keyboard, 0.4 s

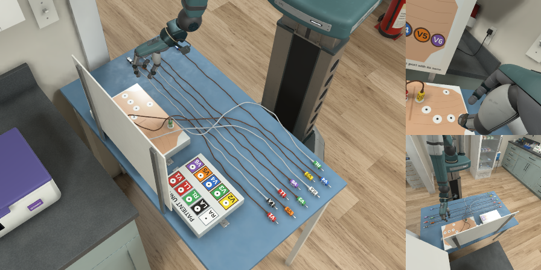R -184 1041 931, -21 93 -30, -97 -23 -5, 11, tips 15 28 124, 15 65 125, 7 43 73. Base. Camera 1199, 1 83 55, 100 -1 0

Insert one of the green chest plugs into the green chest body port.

> d16 f15 w77 i24 q14 j8
